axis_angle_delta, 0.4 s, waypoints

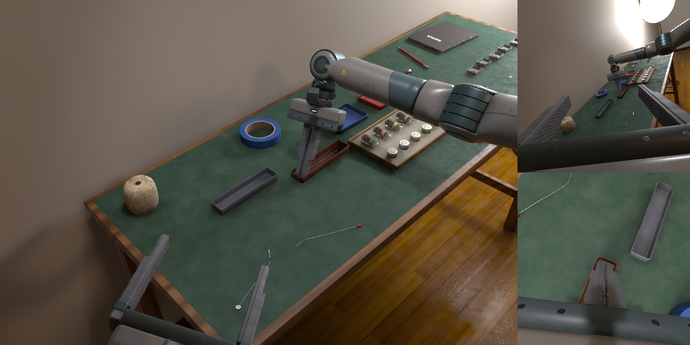R 759 -311 19, -5 47 -88, 99 12 0, 5. L 561 185 293, 43 -90 -7, -89 -41 -21, 128. Camera 225 460 801, 51 -58 -64, -78 -63 -5

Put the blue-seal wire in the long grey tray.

right position: -0.1 0.0 -0.2; rotation: -1.00 0.08 0.01 0.5; gripper: 0.2
left position: 0.0 0.0 0.0
